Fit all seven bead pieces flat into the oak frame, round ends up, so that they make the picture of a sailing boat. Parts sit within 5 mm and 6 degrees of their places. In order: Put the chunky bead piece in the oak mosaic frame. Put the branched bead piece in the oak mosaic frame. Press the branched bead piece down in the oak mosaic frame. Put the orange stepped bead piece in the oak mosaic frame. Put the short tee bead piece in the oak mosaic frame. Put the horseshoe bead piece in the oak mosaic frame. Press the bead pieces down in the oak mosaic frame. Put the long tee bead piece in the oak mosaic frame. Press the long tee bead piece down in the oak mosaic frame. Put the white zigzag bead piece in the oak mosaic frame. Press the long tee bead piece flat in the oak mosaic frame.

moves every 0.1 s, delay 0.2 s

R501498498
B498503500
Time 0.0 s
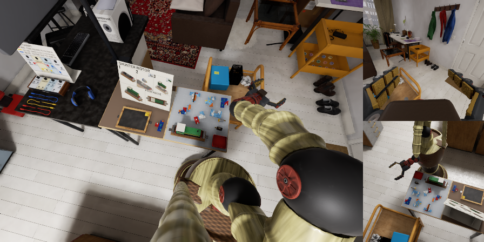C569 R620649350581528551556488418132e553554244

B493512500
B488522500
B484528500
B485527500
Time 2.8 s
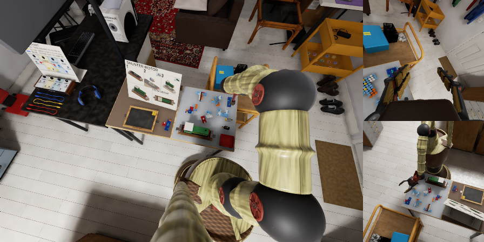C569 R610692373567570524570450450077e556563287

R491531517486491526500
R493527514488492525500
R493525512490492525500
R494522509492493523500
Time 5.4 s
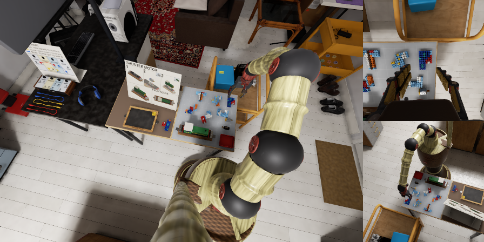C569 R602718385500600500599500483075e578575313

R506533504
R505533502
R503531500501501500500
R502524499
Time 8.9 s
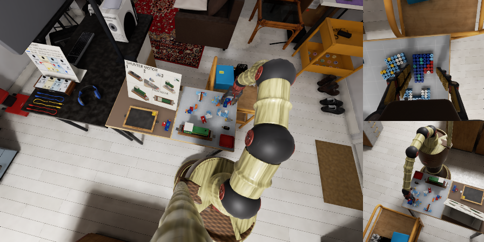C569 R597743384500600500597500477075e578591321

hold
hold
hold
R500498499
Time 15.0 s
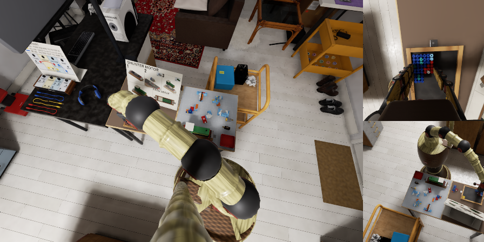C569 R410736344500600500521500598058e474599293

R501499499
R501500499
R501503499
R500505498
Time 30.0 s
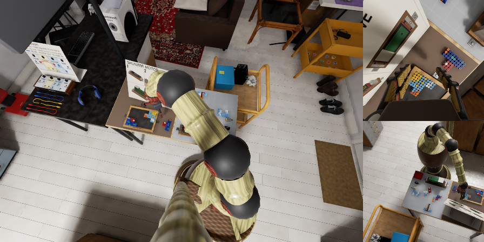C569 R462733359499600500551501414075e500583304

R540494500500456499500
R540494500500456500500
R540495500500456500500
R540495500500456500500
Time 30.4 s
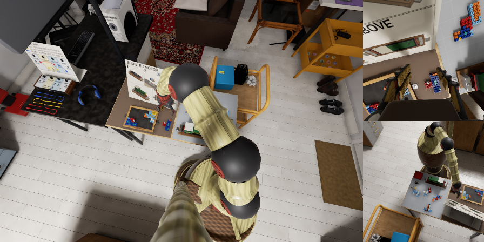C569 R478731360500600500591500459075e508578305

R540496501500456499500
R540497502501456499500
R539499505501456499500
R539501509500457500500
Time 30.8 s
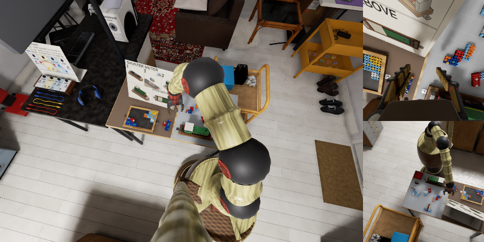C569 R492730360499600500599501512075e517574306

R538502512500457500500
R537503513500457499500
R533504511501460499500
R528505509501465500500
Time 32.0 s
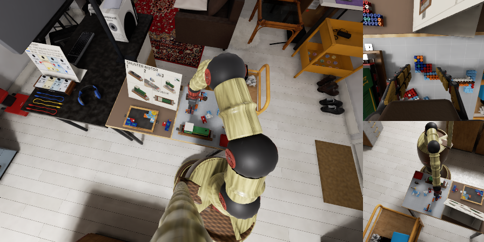C569 R522736369500600500518500598075e534578314

hold
hold
hold
hold
hold
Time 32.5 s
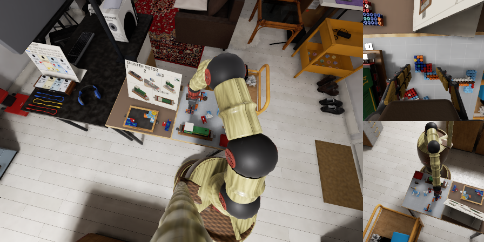C569 R522736369500600500518500598075e534578314

R499505499
R498511499
R498514498
R499511499
R501507498
R501504498
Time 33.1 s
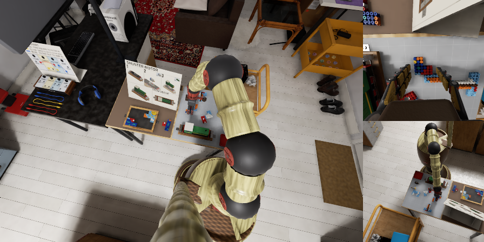C569 R521740369500600500518500598075e533581316

hold
hold
hold
hold
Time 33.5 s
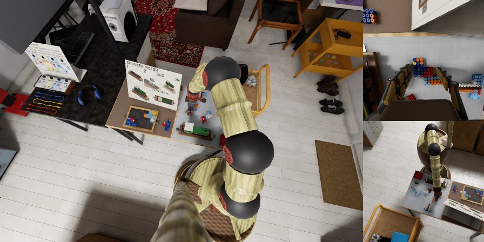C569 R521743369500600500518500598075e533583317

hold
R501498499500500500476
hold
hold
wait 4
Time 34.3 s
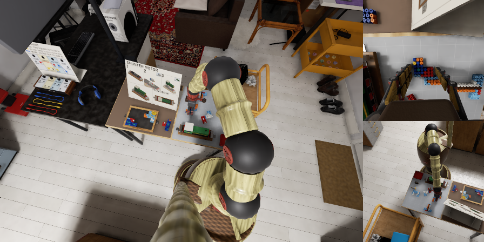C569 R521743369500600500518500598066e533583317

hold
hold
hold
R498495497
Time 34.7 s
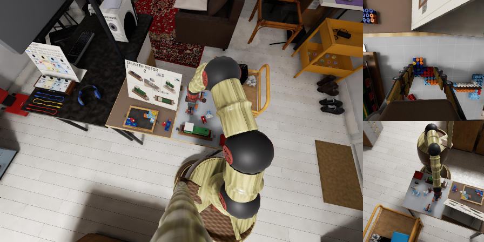C569 R521743369500600500518500598058e533583317

R495488495
R487481489
R478477482
R468477475500495500500
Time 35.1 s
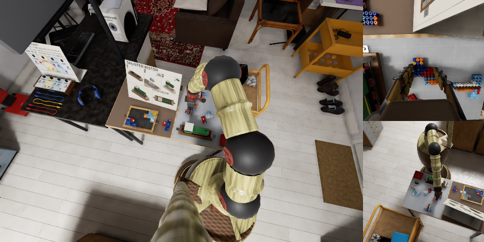C569 R520741368500600500518500598058e532582315

R462477471500487500500
R458479470500477500500
R457481469499467500500
R456483470499460500500
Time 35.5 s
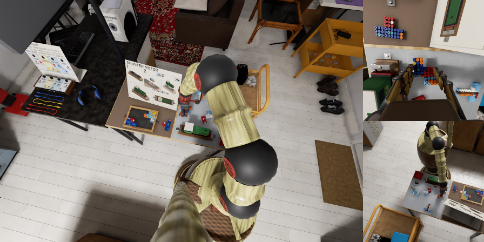C569 R508733360500600501511499599058e525574308

R454485471499458501500
R452488476499458501500
R449494482499458501500
R446500488500457501500
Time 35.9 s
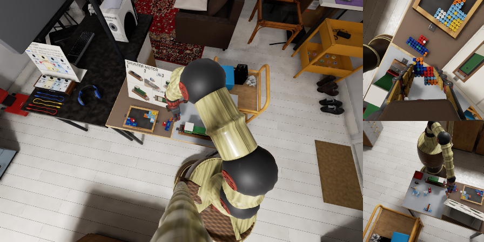C569 R488726347500600501454500589058e516568299

R445504492500458501500
R446507492500460501500
R446507491500465501500
R450509489500475501500
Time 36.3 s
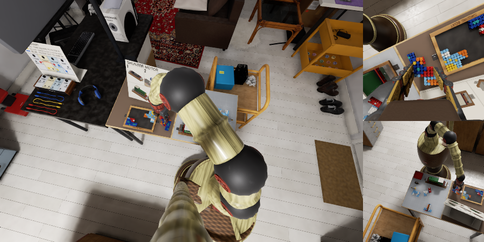C569 R466727343501600500412500548058e504570295

R455510490500487501500
R465511492
R475512495
R485512496
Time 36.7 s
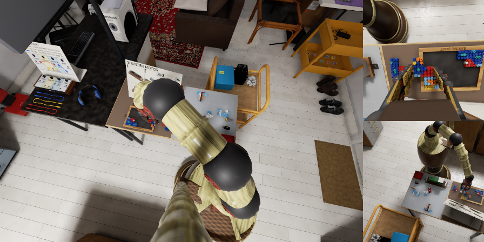C569 R447731340501600500402501520058e493578293

R493510497
R498505498
R500501499
hold
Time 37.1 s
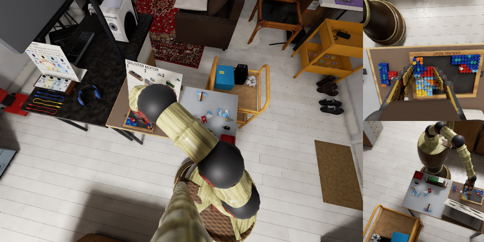C569 R441736338500600500402500520058e488583293

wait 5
R500498499
hold
hold
hold
R501498499
hold
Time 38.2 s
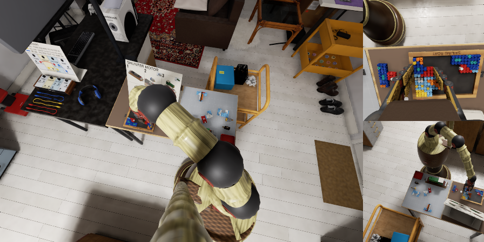C569 R441737339500600500402500520058e487584293

hold
R501499498
R500500498
R500501498500501500500
R500502498
R501502498
R501502499
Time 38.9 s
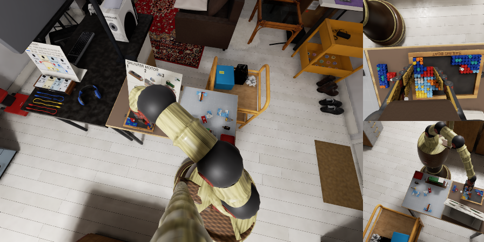C569 R441737338500600500402500521058e487584294

R501501500
hold
R501501499
R501502499
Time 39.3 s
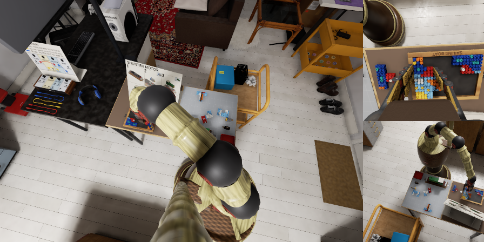C569 R441739339500600500402500521058e487586294

R502503499
R502502499
hold
hold
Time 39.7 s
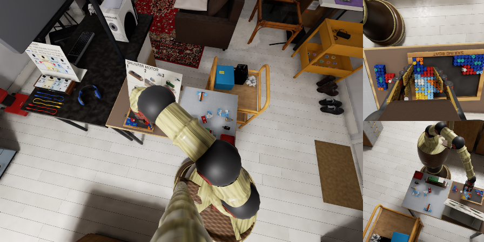C569 R441740339500600500402500521058e486587295

hold
R501498498500500500510
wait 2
R501498499
hold
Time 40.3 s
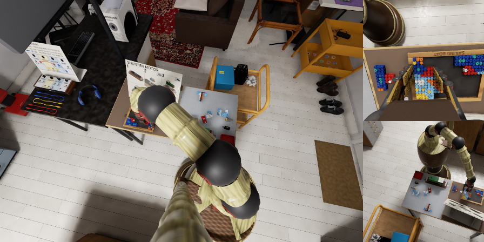C569 R441741339500600500402500521058e486587295

hold
R502494498
R506487498
R515481496
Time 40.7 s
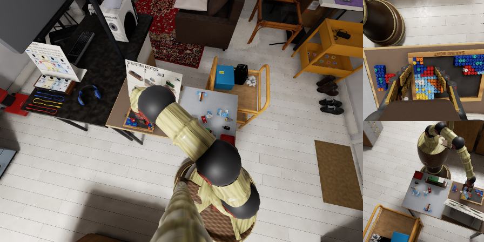C569 R441741339500600500402500521068e486587295

R528480493500501500500
R540484490500503500500
R548488488500504500500
R550494487500504500500
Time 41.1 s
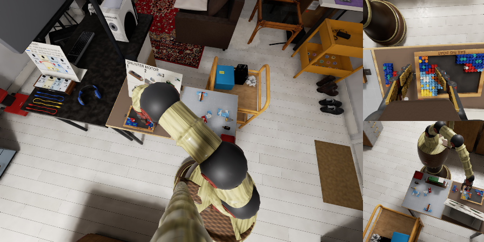C569 R447735337500600500402500521068e491580293

R546497489500503499500
R538501490500502499500
R528503492
R520505494
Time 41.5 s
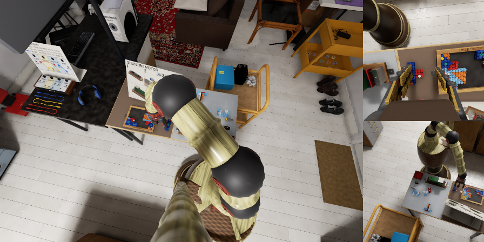C569 R466733333499600500404499526068e500573293

R511505497
R506504498
hold
hold
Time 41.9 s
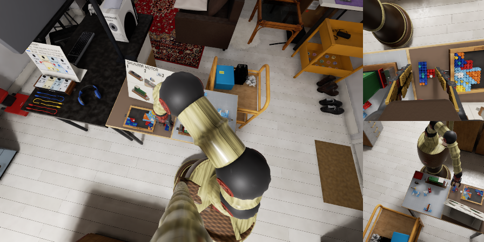C569 R474735331499600500404499527068e503572293

hold
hold
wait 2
R500506498500501500477
R500512498
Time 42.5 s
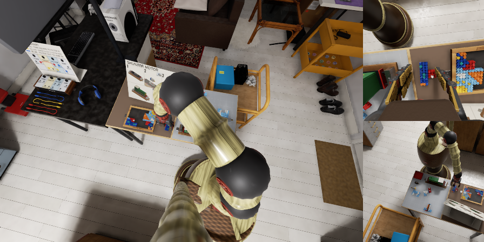C569 R475736331500600500404500527068e503572294

R500515498
R500512499
R501508499
R501504499
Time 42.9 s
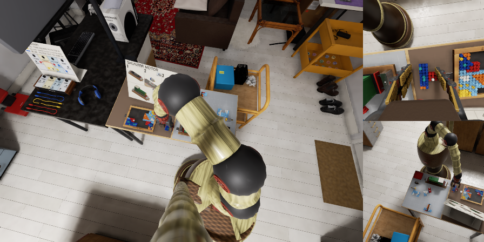C569 R475741331500600500404500528067e502576295

hold
hold
hold
R500498498500500500476
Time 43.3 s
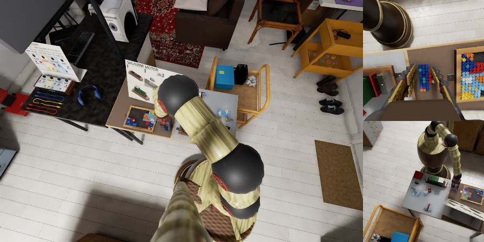C569 R475743331500600500404500528045e501578296

hold
hold
hold
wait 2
R501499499
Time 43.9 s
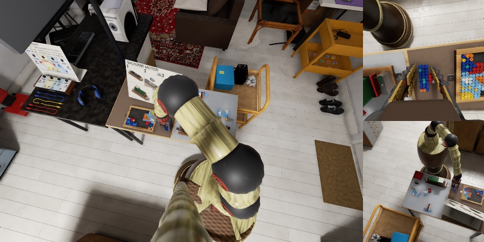C569 R475743331500600500404500528044e501578296

hold
hold
hold
R499495499500501500500
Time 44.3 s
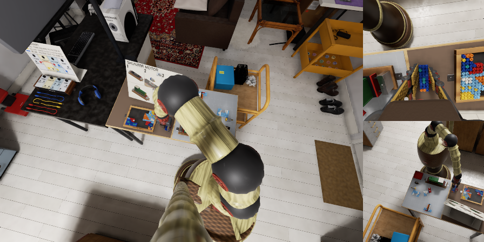C569 R475743331500600500404500528028e501578296

R495488500500503500500
R486481501501510500504
R474478501501521500500
R463478502500530500500
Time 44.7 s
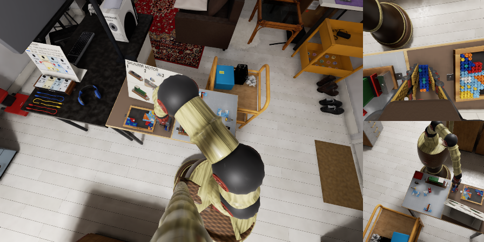C569 R474741331500600500404500530028e501577295

R455481504500536500500
R450485504500539500500
R449492504500541500500
R448495504500541501500
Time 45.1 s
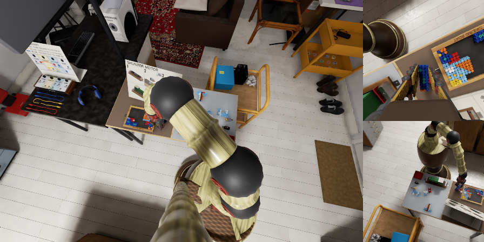C569 R460733332500600501422500563028e496574292

R449498505500541501500
R451499504501538501500
R456502503501534501500
R465505502501529501500
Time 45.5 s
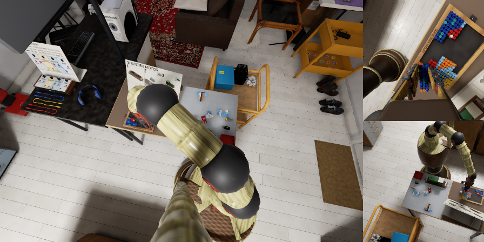C569 R442731334501600500462501592028e487580290

R475508502500523501500
R484509501500517501500
R492508500500511501500
R498505499501506501500
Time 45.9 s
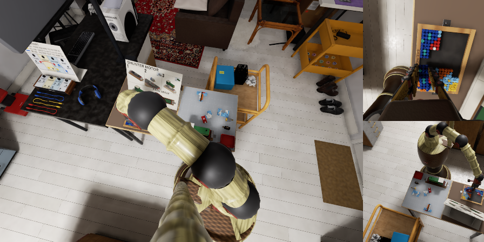C569 R425734336501600500510500600028e480587290

Re494506505
hold
hold
hold
